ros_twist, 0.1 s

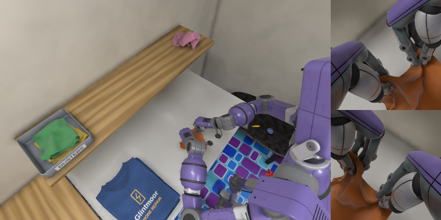R 469 -39 881, 10 13 -99, 99 9 11, 0, tips 13 40 124, 23 49 125, 3 50 126, -13 47 122. L 484 37 880, 4 -16 -99, -87 48 -11, 0, tips 17 -47 121, 20 -60 127, 4 -53 125, -12 -49 122. Base. Camera 305 451 1826, 36 -42 -83, -76 -65 0

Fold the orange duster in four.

right_twist: {linear: {x: 0.008, y: -0.050, z: -0.044}, angular: {x: -0.07, y: 0.05, z: -0.23}}
right_gripper: {position: 0.000}
right_thumb: {thumb_x: 0.000, thumb_y: 0.000, thumb_z: 0.000}
right_index: {index_x: 0.000, index_y: 0.000, index_z: 0.000}
right_middle: {middle_x: 0.000, middle_y: 0.000, middle_z: 0.000}
right_ring: {ring_x: 0.000, ring_y: 0.000, ring_z: 0.000}
left_twist: {linear: {x: 0.034, y: -0.051, z: -0.045}, angular: {x: 0.00, y: 0.00, z: -0.20}}
left_gripper: {position: 0.000}
left_thumb: {thumb_x: 0.000, thumb_y: 0.000, thumb_z: 0.000}
left_index: {index_x: 0.000, index_y: 0.000, index_z: 0.000}
left_middle: {middle_x: 0.000, middle_y: 0.000, middle_z: 0.000}
left_ring: {ring_x: 0.000, ring_y: 0.000, ring_z: 0.000}
cmd_vel: {linear: {x: 0.000, y: 0.000}, angular: {z: 0.00}}
